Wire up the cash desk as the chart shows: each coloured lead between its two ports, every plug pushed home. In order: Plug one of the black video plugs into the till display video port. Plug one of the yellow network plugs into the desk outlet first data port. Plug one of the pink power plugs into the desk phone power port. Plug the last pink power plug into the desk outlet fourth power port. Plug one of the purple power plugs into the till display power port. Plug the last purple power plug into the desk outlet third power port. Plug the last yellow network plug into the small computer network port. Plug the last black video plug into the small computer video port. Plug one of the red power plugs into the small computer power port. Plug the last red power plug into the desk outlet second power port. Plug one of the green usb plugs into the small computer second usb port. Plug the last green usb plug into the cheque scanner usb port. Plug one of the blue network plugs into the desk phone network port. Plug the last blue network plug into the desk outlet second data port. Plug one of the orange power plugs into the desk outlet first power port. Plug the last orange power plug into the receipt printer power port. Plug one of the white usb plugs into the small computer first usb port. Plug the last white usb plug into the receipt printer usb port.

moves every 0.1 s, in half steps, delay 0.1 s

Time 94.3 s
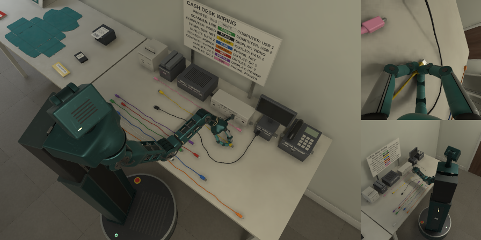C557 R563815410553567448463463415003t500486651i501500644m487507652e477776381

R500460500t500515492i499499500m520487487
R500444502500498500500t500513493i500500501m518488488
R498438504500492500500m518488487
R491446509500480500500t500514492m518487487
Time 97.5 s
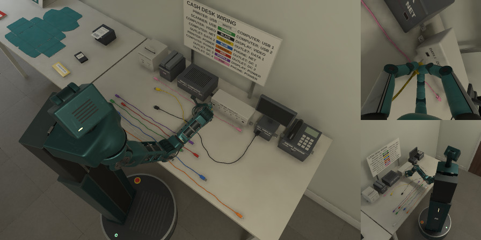C557 R539806460547567558588462472004t500486651i502501645m487508651e478775380

Rt499515492i500499500m516484487
Rt499515492i500499500m516484487
Rt499515492i500499500m516484487
Rt499515492i500499500m516484487
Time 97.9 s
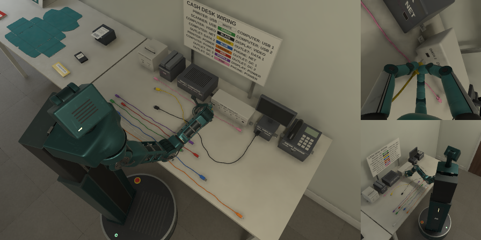C557 R539807460547567558588463471004t500486651i502501645m487508651e478775380

Rt499515492i500499500m516484487
Rt499515492i500499500m516484487
Rt499515491i500499500m516484487
R500500502t499515491i500499500m516484487
R503500510507498493500t499515491i500499500m516484487
R504498517512498487500t499515492i500499500m516483487
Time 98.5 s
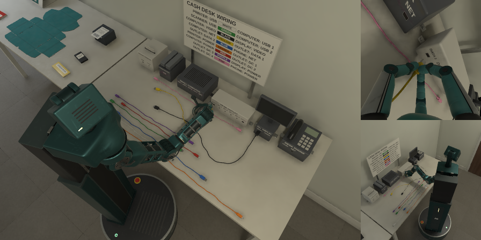C557 R539807460547567558588463471005t500486651i502501645m487508651e478775380

R504500515509500491500t499515492i500498500m516483487
R505498511504500497500t499515492i500498500m516483487
R505500507t499515492i500498500m516483487
R505500505t499515492i500499500m516483487
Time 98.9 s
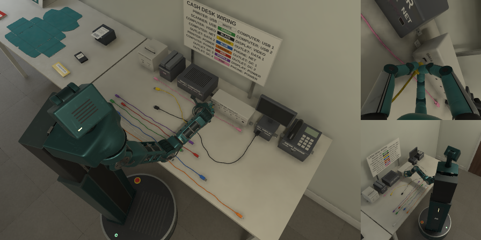C557 R540806463550560562586460470005t500486651i502501645m487508651e477776380

R505500505t499515492i500499500m516483487
R503498504t499515492i500499500m516483487
R503500504t499515492i500499500m516483487
R503500504t499515492i495497497m517484487
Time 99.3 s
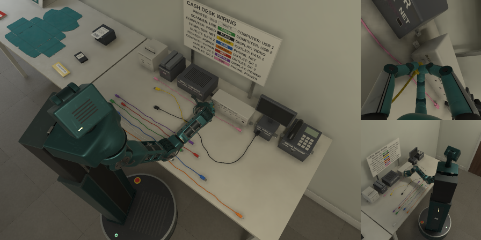C557 R541806464550560562586460470004t500486651i502501645m487507651e478775381

Rt499510495i502501501m511489493
R502500502t499510495i503502502m510488493
Rt499513494i500499500m513486491
Rt499515492i494497496m517484488
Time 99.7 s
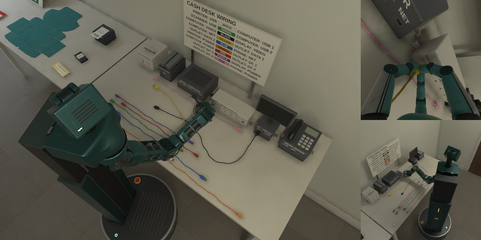C557 R541806465550560562586460470005t500485651i503502646m487507651e478775381

Rt499518490i491495493m519483485
Rt499519489i493496495m520481484
Rt499521488i492496495m522480482
Rt499521487i492495494m523480480
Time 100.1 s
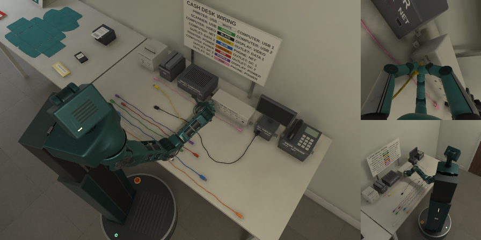C557 R541806465550560562586460470004t500485651i501501644m487507651e478775381

R502500502t499527482i486492488m529477473
Rt499528481i484491486m531476471
R501500504t499528481m531476471
R505502509t499528481i485491488m531476471
R509504511t499528481i486492489m531476471
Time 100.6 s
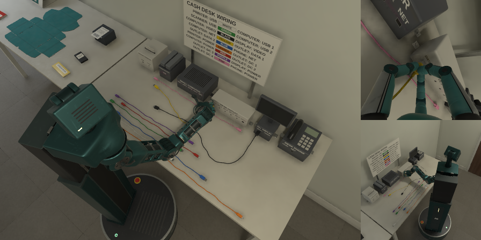C557 R541806465550560562586460470002t500486651i500500643m487507651e478774381

R510502513t499528481m531476471
R510502513t499528481m531476471
R512502516t499528481i487492490m531475471
R512502516t499528481m531475471
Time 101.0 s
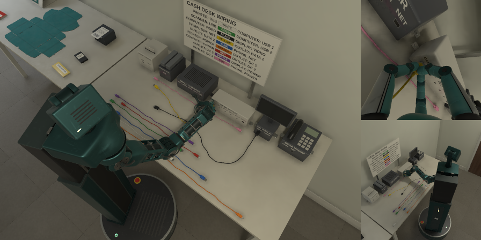C557 R542806466550561562586460470002t500486650i500500642m487507651e479773383

R514504518t499528481i488493491m531475471
Rt499528481m531475471
R512504516t500526483i485491488m533481472
hold
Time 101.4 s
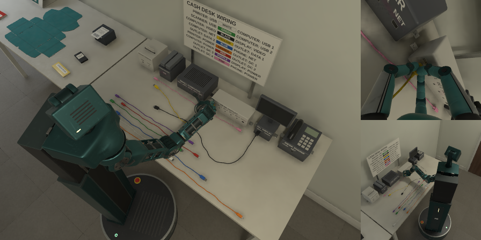C557 R543806467550560562586460470003t500486650i499499642m487507651e480772384

hold
hold
R503502504t500514492i492495494m519489488
R498502500t500501500i499500500m501500500
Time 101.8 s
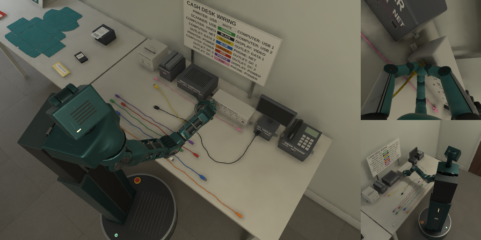C557 R543806467550561562586460470003t500486650i499499642m487507651e480772384

R498502500t500499500i501500500m499500500
R498502500t500499500i502501500m499500500
R498502500
hold
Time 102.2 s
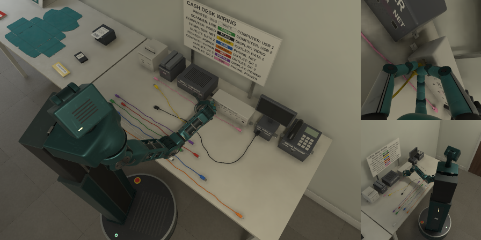C557 R543806467550560562586459470006t500484651i499500642m485509652e480773383

R496500498
R495496495t500500499
R491490489m501499499
R486486482
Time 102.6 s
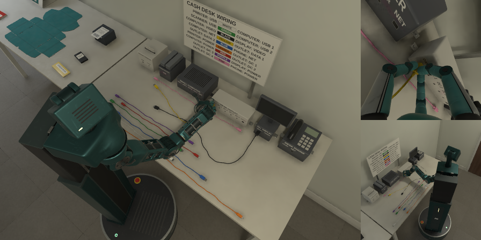C557 R542806467550560562586460470007t500483651i500500642m484509652e479773383

R478480471
R470478464i501501501
R469476472t500499502i509505506m499501501
R474478485t500498502i512507508m498501501
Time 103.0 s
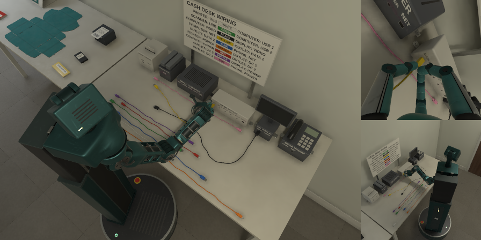C557 R538802461550560562586460470006t500484650i501500642m486508651e476777379

R485486494t500497501i512507507m498501501
Rt500498501i509505505m498501501
hold
hold
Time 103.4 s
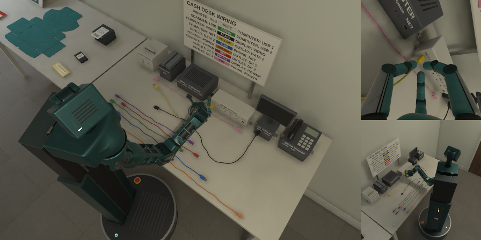C557 R534799459550560562586460470019t500481652i514508651m484509652e473779377

R491478491502502500500t500497500i504502501m497502500
R484458482508504499500
R484460480518508498500i503502500
R490476485528514500500
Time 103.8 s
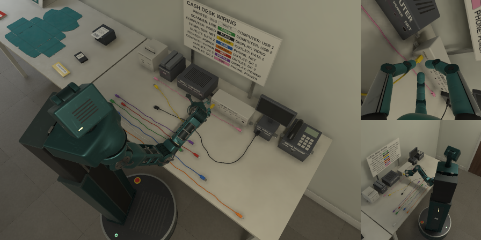C557 R533795457551559563586460468026t500478653i518510652m481511652e472780376

R496484485532518502500
R500484486532518504500
R504486484531518506500
R508488483531520508500
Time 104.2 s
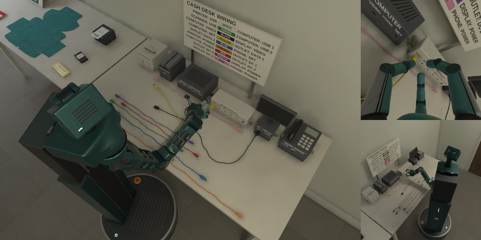C557 R532790454558546568582470451028t500477652i519511652m480511652e466785369

R510490481531522508500
R512492483531522510500
R512494483529520512500
R514496484529520512500
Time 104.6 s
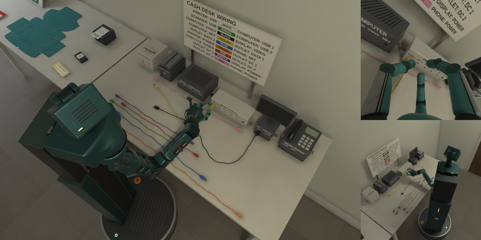C557 R534787451565535567574488434028t500477652i520511652m480511652e460789363

R516498484529522512500
R516498484527522513500
R516498484526522515500
R518498484526522515500
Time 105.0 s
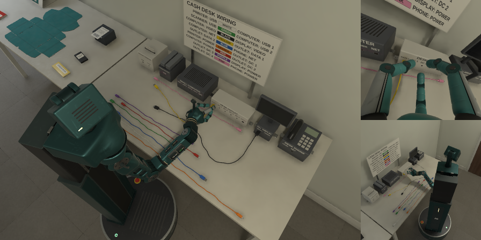C557 R537786447572528563563510423028t500477652i520511652m480511652e456790360

R518500484526522515500
R518500486527522513500
R518502486527522513500
R516500486526522515500
